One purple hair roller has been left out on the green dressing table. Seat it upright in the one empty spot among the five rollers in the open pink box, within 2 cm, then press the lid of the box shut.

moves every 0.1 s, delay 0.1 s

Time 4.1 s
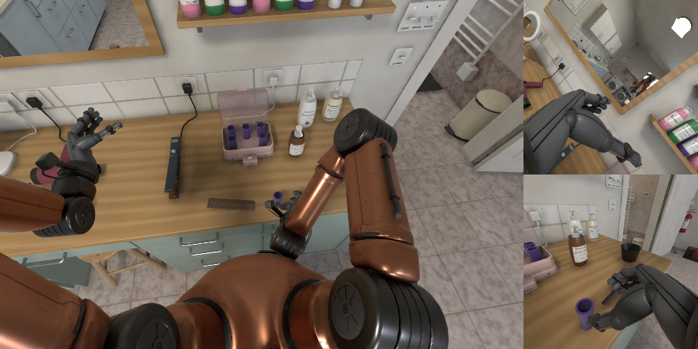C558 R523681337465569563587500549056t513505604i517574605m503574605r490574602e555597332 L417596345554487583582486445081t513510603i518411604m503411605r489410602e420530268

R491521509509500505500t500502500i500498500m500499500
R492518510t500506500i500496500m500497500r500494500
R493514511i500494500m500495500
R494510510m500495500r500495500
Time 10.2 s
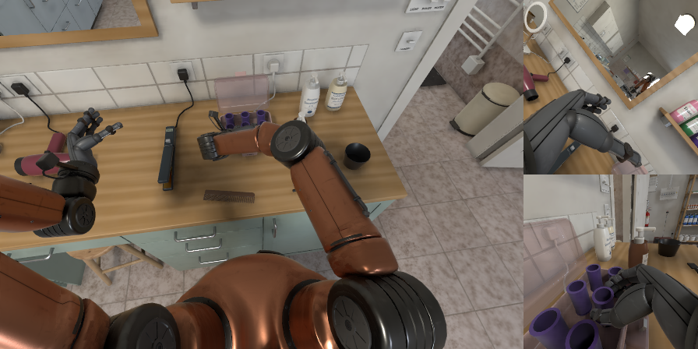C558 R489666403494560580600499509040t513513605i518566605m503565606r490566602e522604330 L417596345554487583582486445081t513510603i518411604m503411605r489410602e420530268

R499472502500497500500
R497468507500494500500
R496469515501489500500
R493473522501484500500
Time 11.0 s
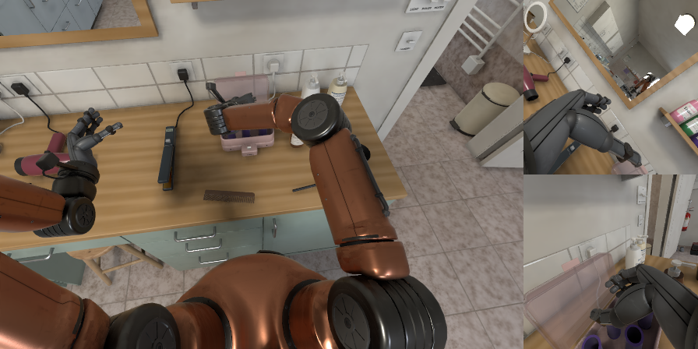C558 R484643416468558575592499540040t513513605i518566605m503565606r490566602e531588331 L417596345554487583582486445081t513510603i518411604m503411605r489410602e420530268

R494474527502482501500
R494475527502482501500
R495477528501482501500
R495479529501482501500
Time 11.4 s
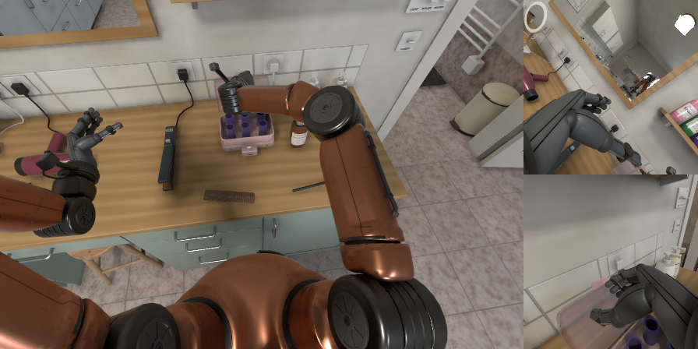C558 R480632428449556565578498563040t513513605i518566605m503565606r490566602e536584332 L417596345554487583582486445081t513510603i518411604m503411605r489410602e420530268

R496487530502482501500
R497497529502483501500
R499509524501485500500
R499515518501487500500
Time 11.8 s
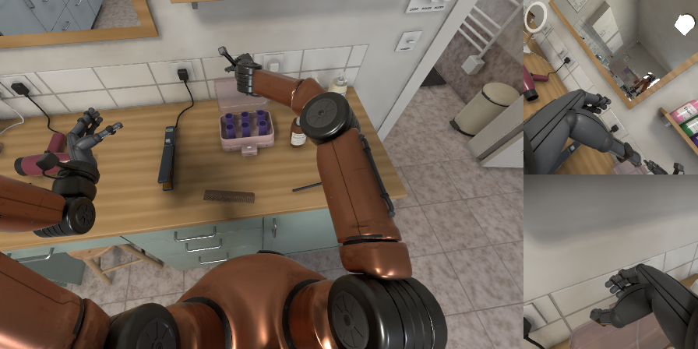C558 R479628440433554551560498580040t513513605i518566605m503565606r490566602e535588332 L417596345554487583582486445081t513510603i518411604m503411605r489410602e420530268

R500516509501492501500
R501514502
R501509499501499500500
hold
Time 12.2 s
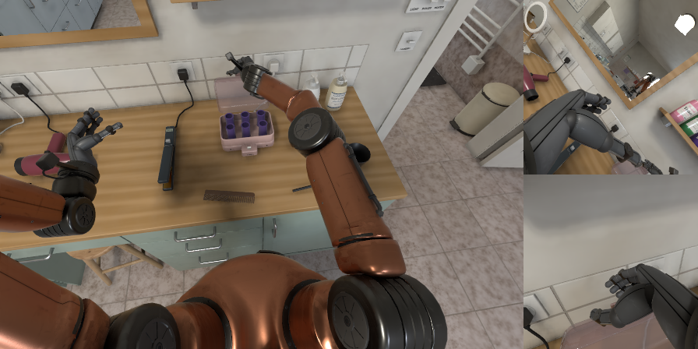C558 R479635443428553545552497586040t513513605i518566605m503565606r490566602e531597332 L417596345554487583582486445081t513510603i518411604m503411605r489410602e420530268

hold
hold
R501498492
R502495484
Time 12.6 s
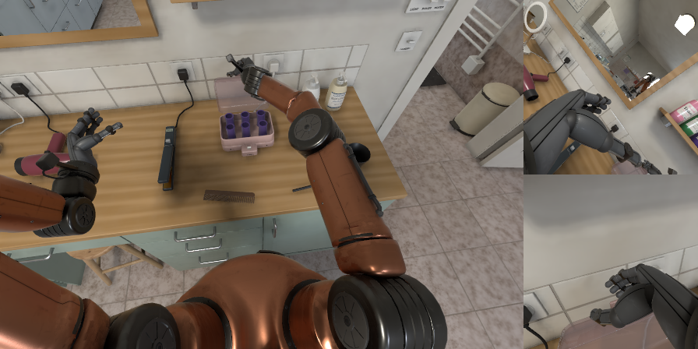C558 R479635443428553545551497586040t513513605i518566605m503565606r490566602e531598332 L417596345554487583582486445081t513510603i518411604m503411605r489410602e420530268

R504491477
R504490472
R504491467499501500500
R503495463e532483496
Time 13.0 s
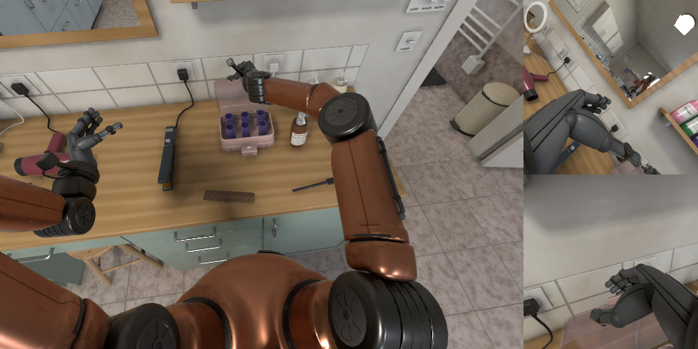C558 R480632433428553545552497585040t513513605i518566605m503565606r490566602e544588332 L417596345554487583582486445081t513510603i518411604m503411605r489410602e420530268

R503500460499501499500e530488495
R504506458498502499500e525491495
R504513459498503499500r499499499
R503518461498503499500
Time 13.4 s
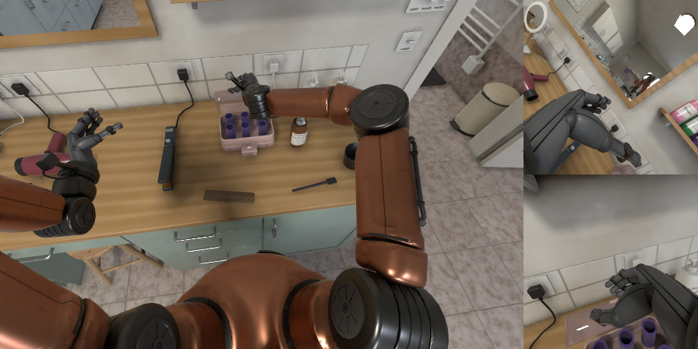C558 R482633416430555547555497584040t513513605i518566605m503565606r490566602e557582330 L417596345554487583582486445081t513510603i518411604m503411605r489410602e420530269

R502523465498502499500
R503525469498502499500
R502526475498502499500
R502524481498502499500r500500501
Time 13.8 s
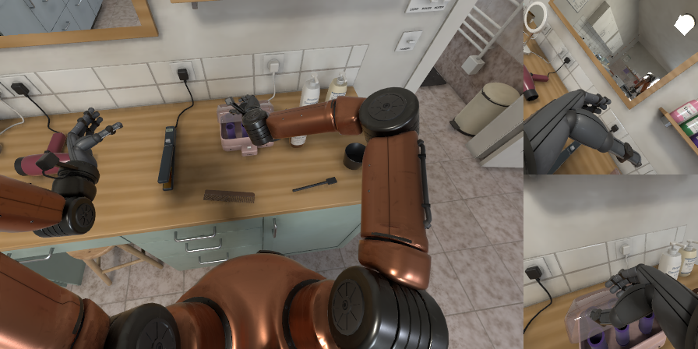C558 R483642402433557548558498582040t513512605i518566605m503565606r489566601e562584330 L417596345554487583582486445081t513510603i518411604m503411605r489410602e420530268

R501523485498502499500
R501521489e499515502
R500518492499501500500e501514501
R501516495e500512501
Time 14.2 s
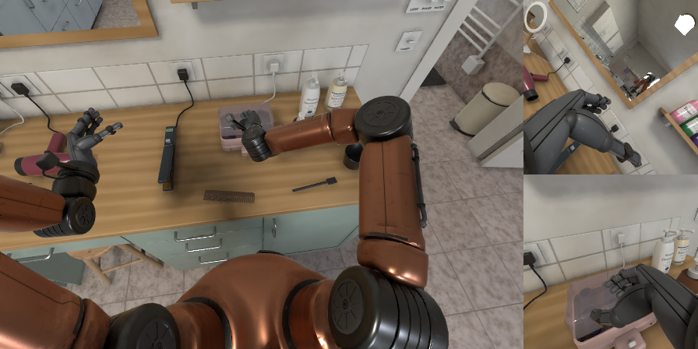C558 R484652396435558549560499580040t513512605i518566605m503565606r489566602e562589330 L417596345554487583582486445081t513510603i518411604m503411605r489410602e420530269

R501514497e499511501
R500515499r499500500e498510501
R500517500e498513501
R499518500498500500500r498501501
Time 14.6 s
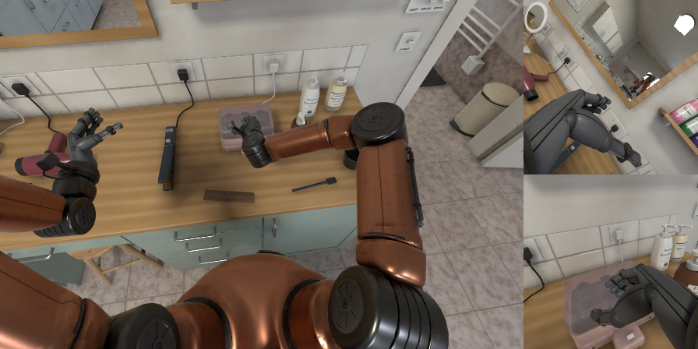C557 R484656395436558550560498580040t513512605i518566605m503565606r492565601e561593331 L417596345554487583582486445081t513510603i518411604m503411605r489410602e420530269

R499517500r497501502
Rr495502502
Rr494502503
Rr493502503
R499513500
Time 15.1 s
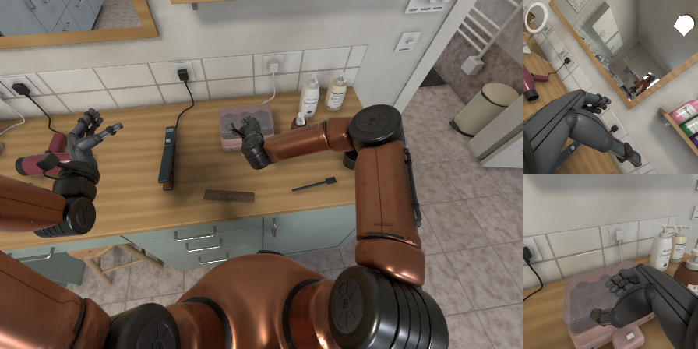C557 R484657396436558551560497580041t513512605i518566605m504566606r494565600e561595332 L417596345554487583582486445081t513510603i518411604m503411605r489410602e420531270

R499504501r492502503
R500492501t500495500i500506500m499506500r491507503
R502476499t500493500i500508500m500508500r491512501
R506461495499500502500t500495500i500505500m500505500r493510500
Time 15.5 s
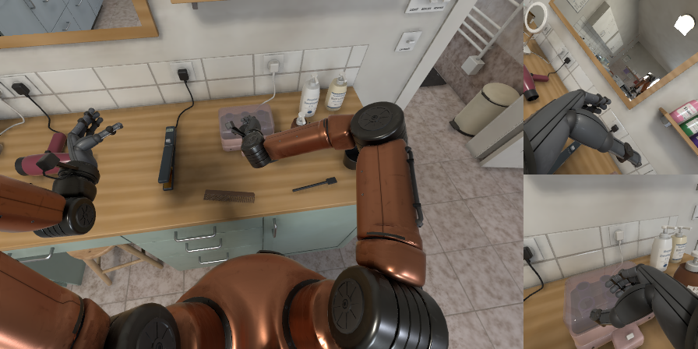C558 R484655395436559549560498580043t513511605i518567606m503567606r489567603e561592331 L417596345554487583582486445081t513510603i518411604m503411605r489410602e420530269

R513454486t500488500i500511500m500511500r501512498e521465489
R520455479t500494500i500505500m500505500r504503499
R523457476501500501500t500485498i500511499m500515499r504512499
R522460477i500510499r504510500
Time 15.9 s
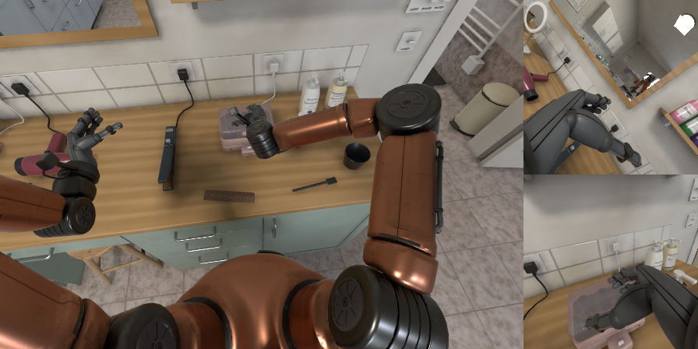C558 R489638389435558549560500580065t513501605i518578606m503578606r486581602e569577326 L417596345554487583582486445081t513510603i518411604m503411605r489410602e420530269

R518468481
R513477486i500504499m500503500
R507488493t500499500
hold
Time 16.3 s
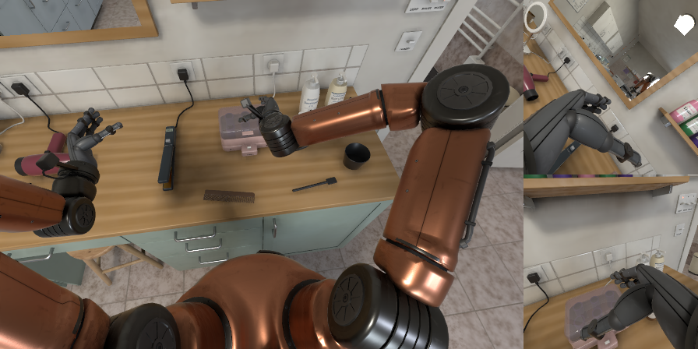C558 R497624381435557550560500580081t513490603i518589604m503589605r490591602e576564318 L417596345554487583582486445081t513510603i518411604m503411605r489410602e420530269

hold
hold
R500499499
hold
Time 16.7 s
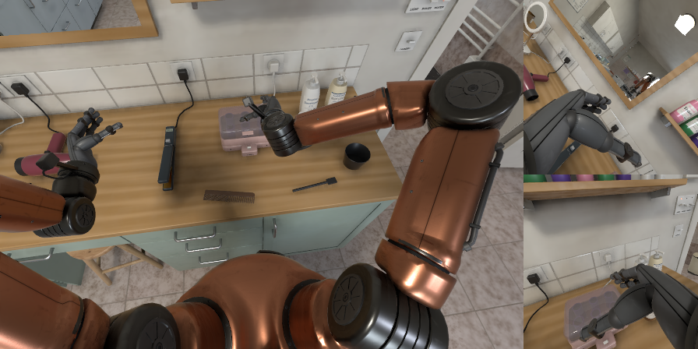C558 R498623381435557550560500580081t513489603i518588605m503590605r490591602e577563317 L417596345554487583582486445081t513510603i518411604m503411605r489410602e420530268

hold
hold
hold
hold
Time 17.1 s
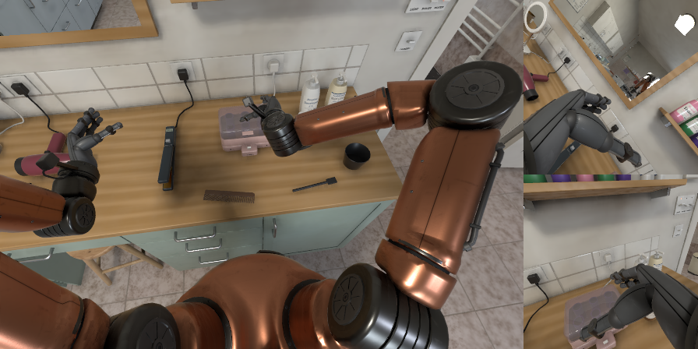C558 R498622380435557550560500580081t513490603i518588605m503590605r490591602e577562317 L417596345554487583582486445081t513510603i518411604m503411605r489410602e420530268

hold
hold
hold
hold
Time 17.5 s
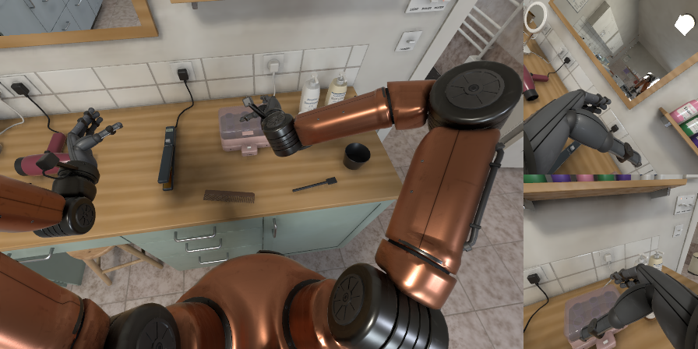C558 R498622380435557550560500580081t513490603i518588605m503590605r490591602e577562317 L417596345554487583582486445081t513510603i518411604m503411605r489410602e420530269

done
